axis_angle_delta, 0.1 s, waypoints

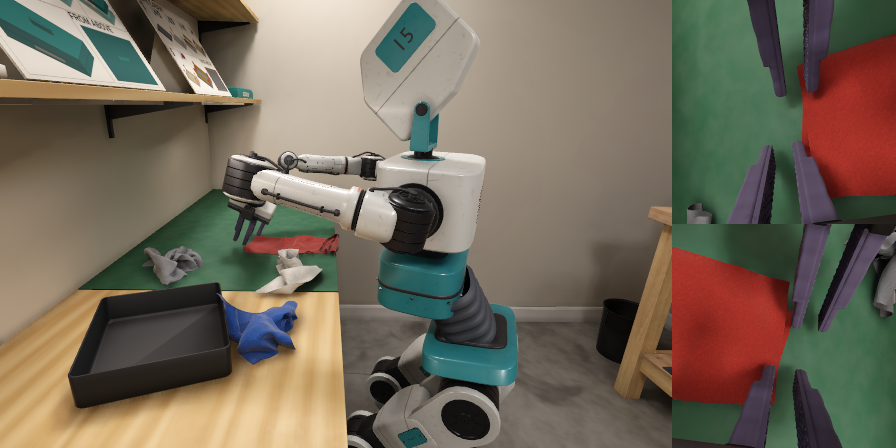R 623 -104 37, 23 47 -85, 85 33 41, 20. L 618 -24 34, 49 -19 -85, -85 -34 -41, 20. Base. Camera -83 875 443, 37 -88 -31, -92 -39 2

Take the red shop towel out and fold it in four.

right position: 0.0 0.0 -0.7
left position: 0.1 -0.1 -0.6
base: 0.0 0.0 0.0
